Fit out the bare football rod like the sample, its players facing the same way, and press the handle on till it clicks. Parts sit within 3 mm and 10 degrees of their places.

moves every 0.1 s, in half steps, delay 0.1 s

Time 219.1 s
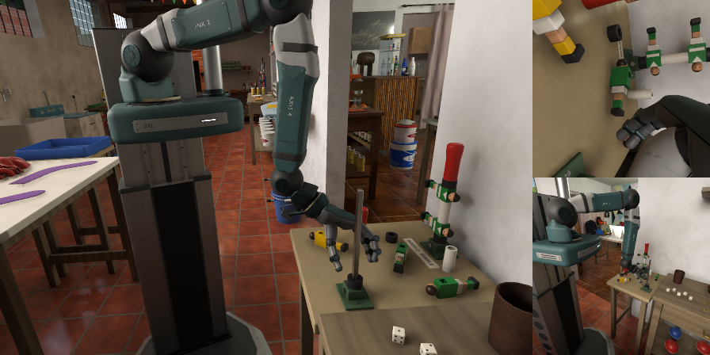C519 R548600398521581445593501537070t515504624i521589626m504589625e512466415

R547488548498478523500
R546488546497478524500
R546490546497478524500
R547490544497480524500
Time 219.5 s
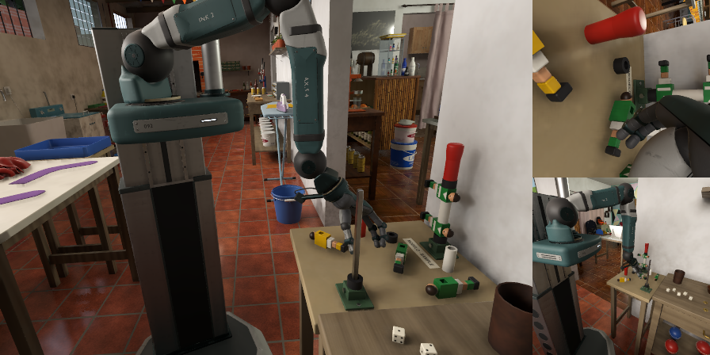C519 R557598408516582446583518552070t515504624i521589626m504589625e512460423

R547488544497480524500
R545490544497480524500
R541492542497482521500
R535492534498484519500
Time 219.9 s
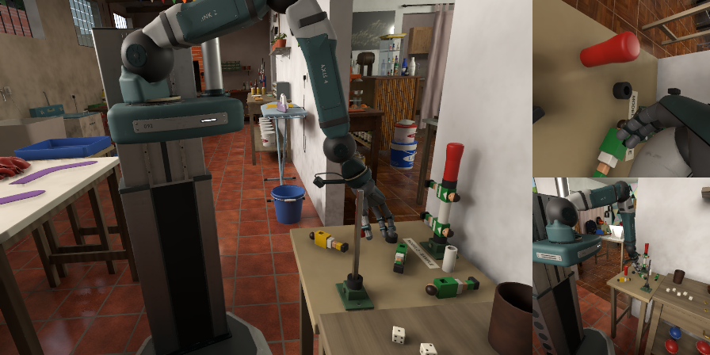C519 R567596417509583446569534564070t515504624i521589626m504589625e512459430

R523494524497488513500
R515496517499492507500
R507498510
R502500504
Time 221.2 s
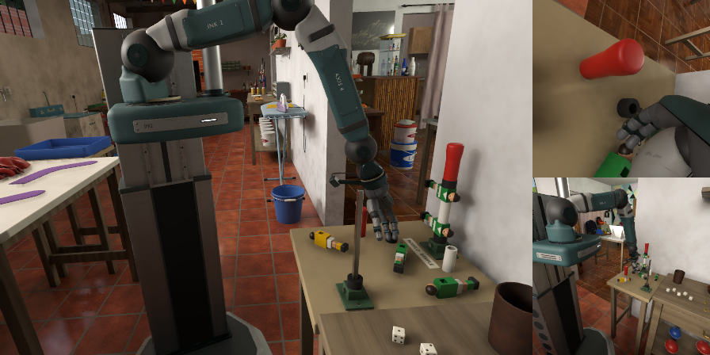C519 R573604422505584445561541568070t515504624i521589626m504589625e515469432

R527510486501506497500
R529500483503508496500
R528502479503510496500
R524502477503510496500
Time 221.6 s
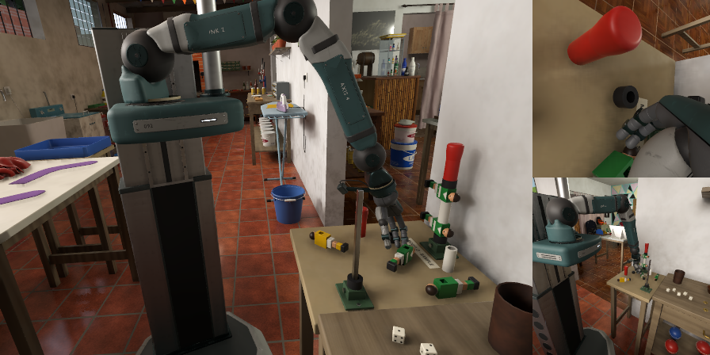C519 R579606418503584446566539565070t515504624i521589626m504589625e516473429

R520500472503512496500
R514500470503512496500
R508500471503510496500
R505500470502510495500
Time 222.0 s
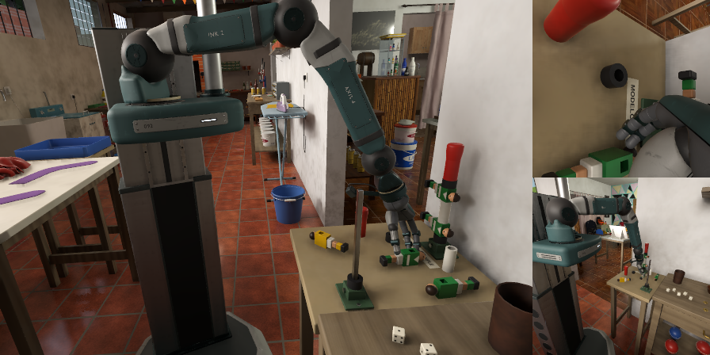C519 R582606412501585448572536559070t515504624i521589626m504589625e516475426

R501500470503512496500
R498500474503510496500
R496500479501508497500
R495500487
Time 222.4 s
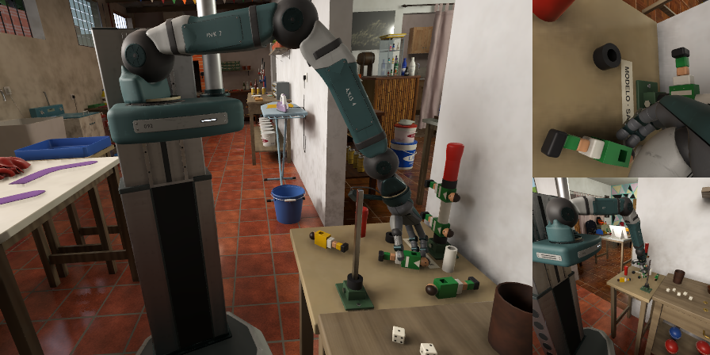C519 R582607406499586449577533554070t515504624i521589626m504589625e516476423

R499500494500502500500
hold
hold
R510500497
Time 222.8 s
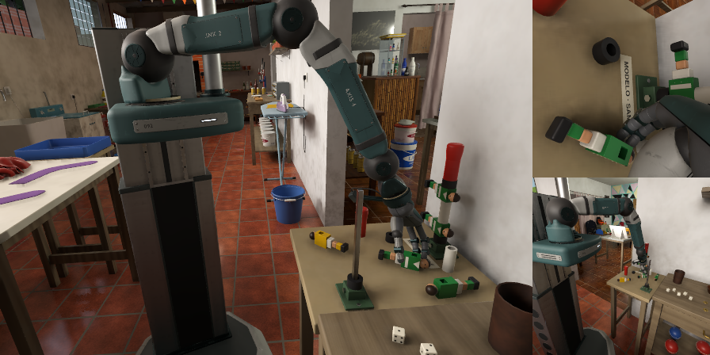C519 R582607406498586449578533554070t515504624i521589626m504589625e516476422

R521498492499500498500
R519500484499504498500
R508500476502506499500
R497500472501508497500
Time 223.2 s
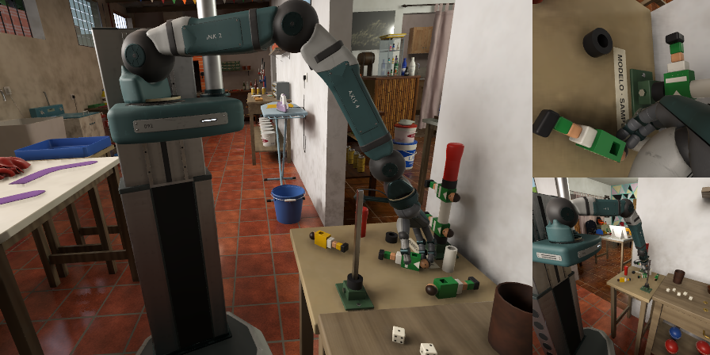C519 R585607402498586450579532552070t515504624i521589626m504589625e516478421

R486500471503510496500
R480500474503512496500
R477500476503512496500
R474500480503510496500
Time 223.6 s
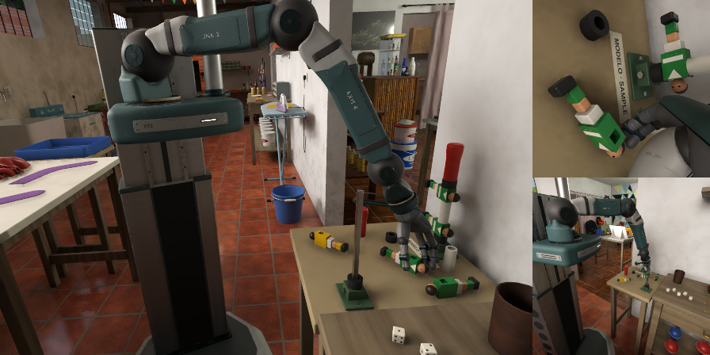C519 R581607397496587451584529545070t515504624i521589626m504589625e515477417

R478498487501508497500
R490486494
R502470499501502497500
R504460512504506494500
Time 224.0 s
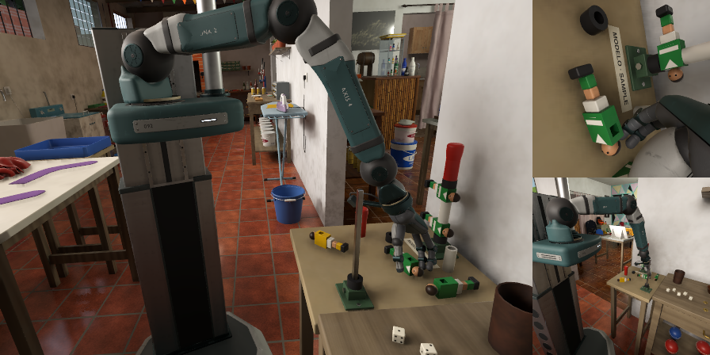C519 R579604395496588452587527542070t515504624i521589626m504589625e514472416

R501456524505510488500
R498468532508514480500
R497484538511516477500
R498494537512514478500
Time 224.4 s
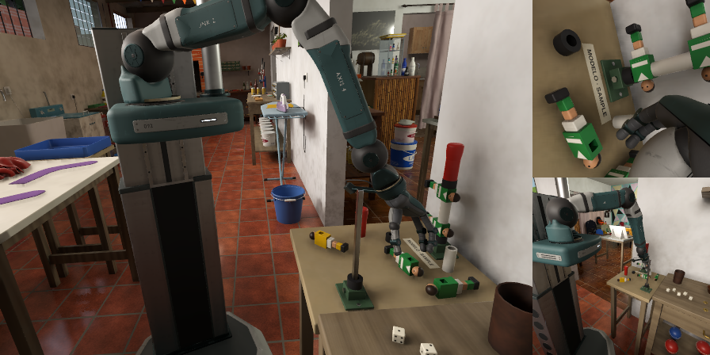C519 R579597402504591458593512534070t515504624i521589626m504589625e513465420

R500496531511512481500
R500498522509508487500
R500498513504504491500
R499500507503502496500
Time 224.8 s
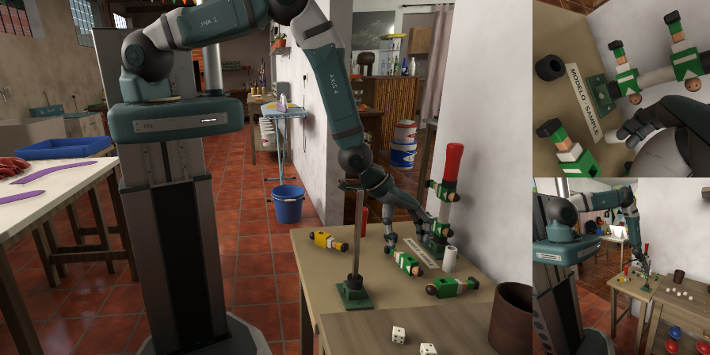C519 R579596407511592463596500528070t515504624i521589626m504589625e513465422

hold
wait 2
Rt500512500i500490500m500488500
hold
Rt500511500i500490500m500488500
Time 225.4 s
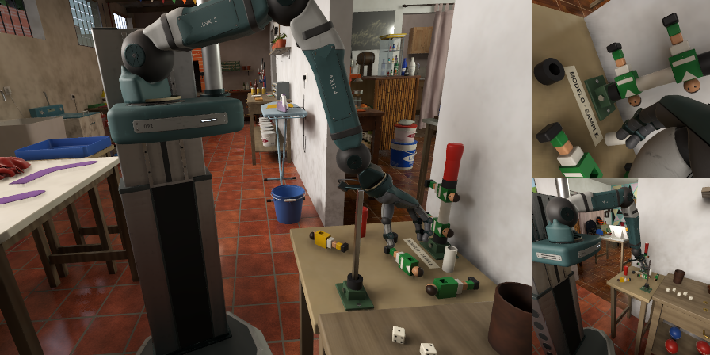C519 R579596408511592463596500528061t515509625i521585626m504584626e513465422

Rt500510500i500489500m500493500
Rt500508500i500494500m500495500
Rt500502500i500493500m500495500
Rt500503500
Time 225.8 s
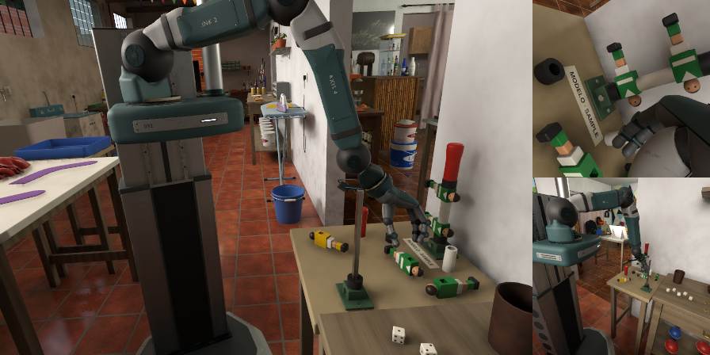C519 R579596408511592463596500528038t515521625i521574626m504574625e513465422

Rt500503499i500494499m500498499
Rt500503500i500499500m500499500
Rt500501500
R501508497i500502500
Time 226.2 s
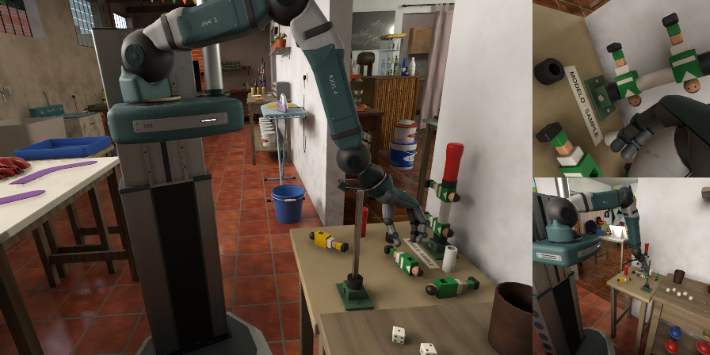C519 R579596408511592463596500528032t515523624i521569626m504571625e513465422

R503526496
R503544496
R503552496
R501546497
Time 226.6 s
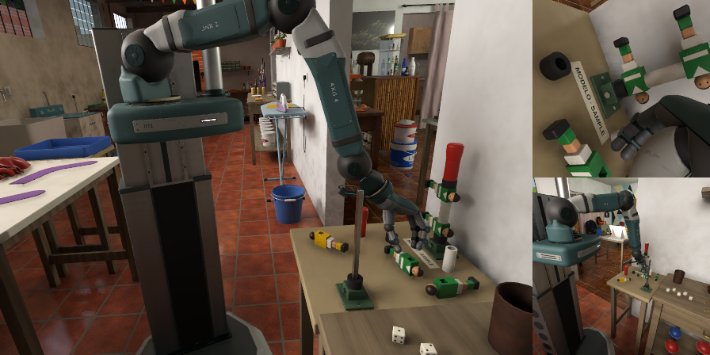C519 R580603407510592463596500528033t515523625i521571625m504571625e515473421

R500534500
R498522501
hold
hold
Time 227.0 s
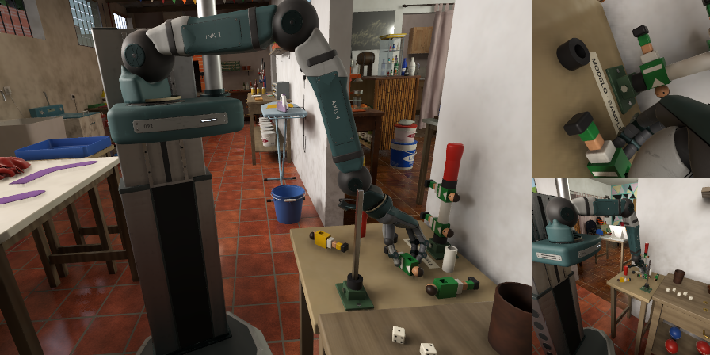C519 R580610407511592463596500528033t515523625i521571625m504571625e516478421

R500500500500500500500
R500500500
Rt500505500i500495500m500495500
hold
Rt500505500i500495500m500495500
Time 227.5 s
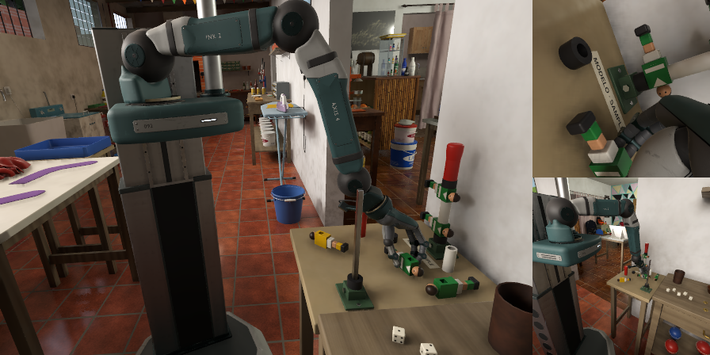C519 R580610407511592463596500528029t515525625i521569625m504569626e516478421

Rt500505500i500495500m500495500
Rt500505500i500495500m500495500
Ri500495500m500495500
Rt500501499i500499499m500499499
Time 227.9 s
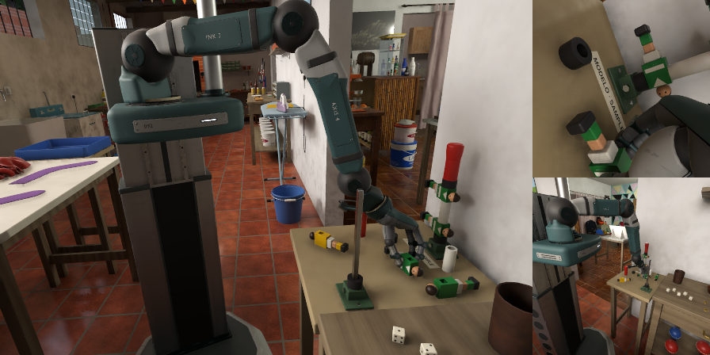C519 R580610407511592463596500528020t515529625i521564626m504564626e516478421

Rt500508498i500496499m500498499
Rt501514495i500492497m500496498
Rt501518495i499489497m500495498
R500488500m500494498
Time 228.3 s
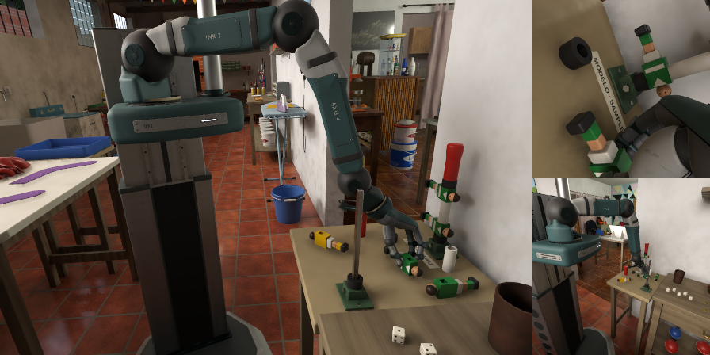C519 R580610407511592463596500528018t515531624i521563625m504563625e516478421

R500466500i499489496
R495442498
R485422492500502500500
R475410486500504500500
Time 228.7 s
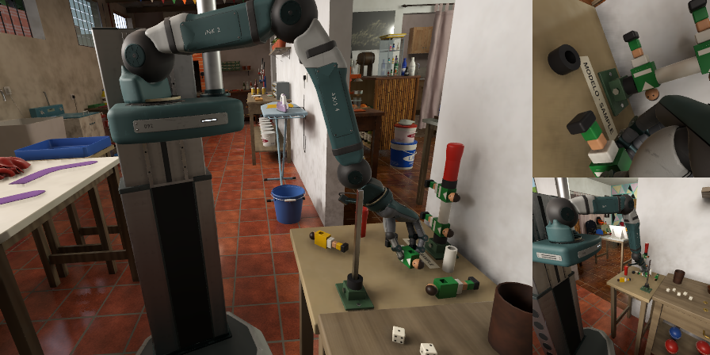C519 R579601407511592463596500528017t515531624i521562625m504563625e514467421

R466408481500506500500
R460408478500506500500
R457408477501506502500
R456408475501506502500
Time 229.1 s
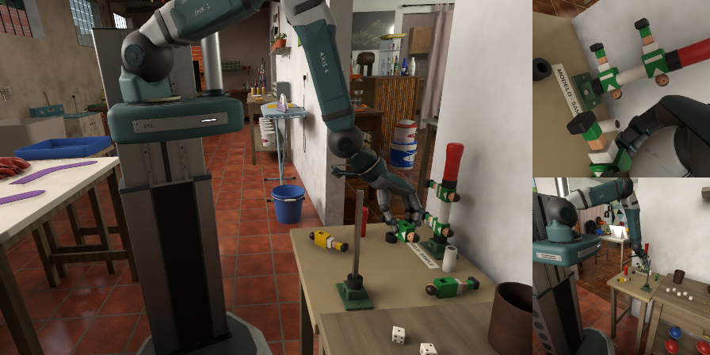C519 R572581403510592463597499524017t515531624i521562625m504563625e505447420

R456408475500506500500
R456408475500508500500
R457408472501508502500
R454412472499508503500
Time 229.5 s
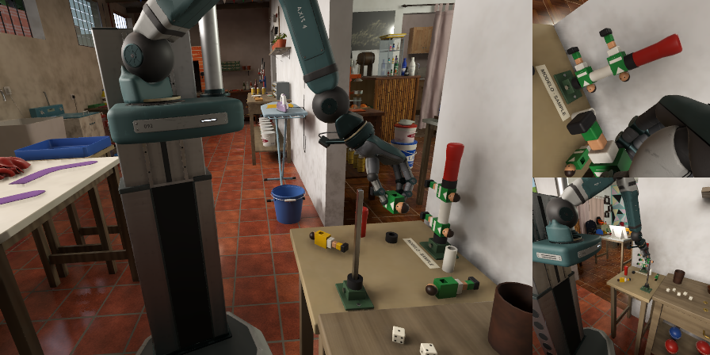C519 R562560398508592462598499519017t515531624i521562625m504563625e492429420

R449414470499508503500
R443428468500510500500
R438450466500512500500
R446474469501512502500
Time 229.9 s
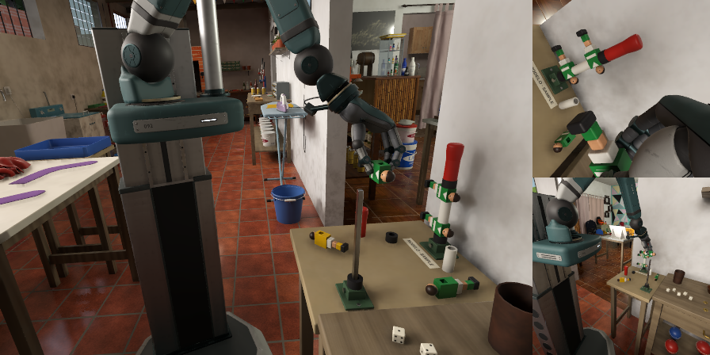C519 R550543392505592462599499512017t515531624i521562625m504563625e476416420

R461494475501508502500
R476504483498504501500
R491504491500502500500
hold
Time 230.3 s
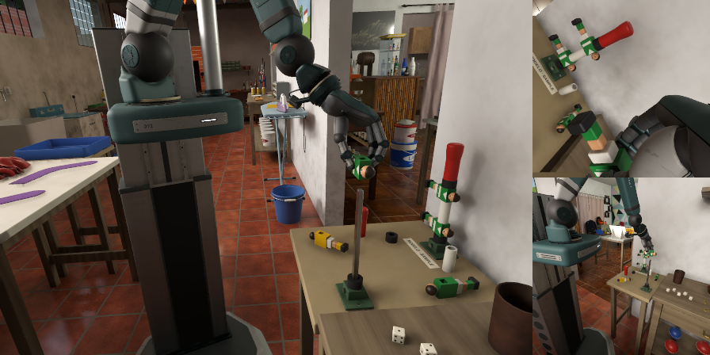C519 R543542388503592462600500507017t515531624i521562625m504563625e473415420

R499500498
hold
R499506498
R497518499498498501500
R497526499
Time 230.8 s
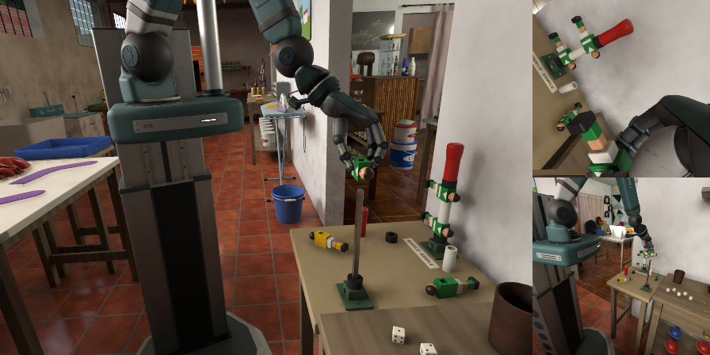C519 R543543388502592462600500506017t515531624i521562625m504563625e475416419

R499524498
R500520500
R498518501
R500512500
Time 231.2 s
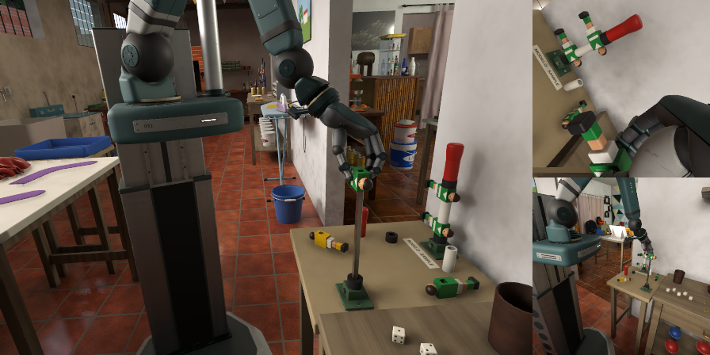C519 R542548388502592461600500507017t515531624i521562625m504563625e478418417

hold
hold
hold
R500518500
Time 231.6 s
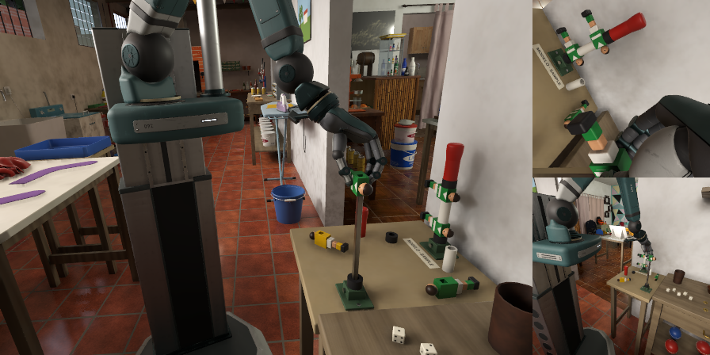C519 R543549388502592461600500507017t515531624i521562625m504563625e479419417

R500540500
R499560498
R499572498
R498578501
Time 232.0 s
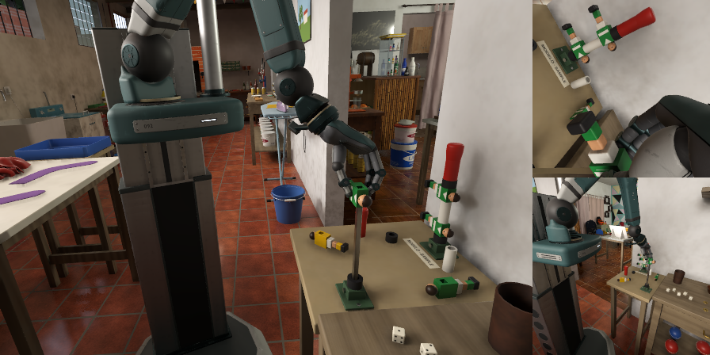C519 R543559387502592461600501507017t515531624i521562625m504563625e488428413

R500580500
R499582498
R497580499
R498580501
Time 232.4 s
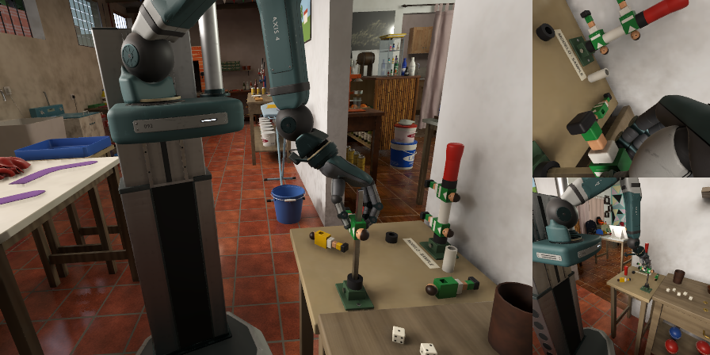C519 R543577387502592461600501507017t515531624i521563625m504563625e499442408

R500578500
R499568498
R497556499
R498538501
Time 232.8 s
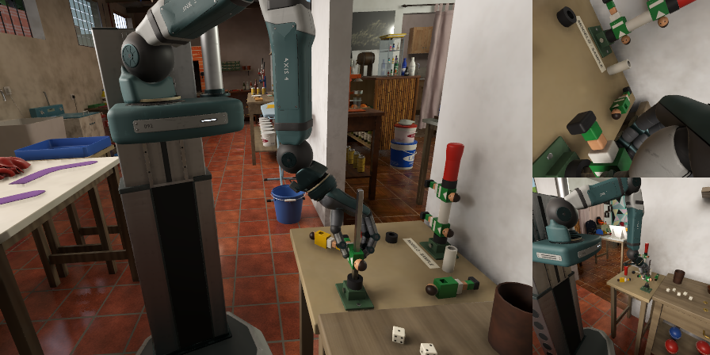C519 R542593387502592461600501507017t515531624i521563625m504563625e505456406

R500524500t501516495i500489497m500493497
R499510498
hold
hold
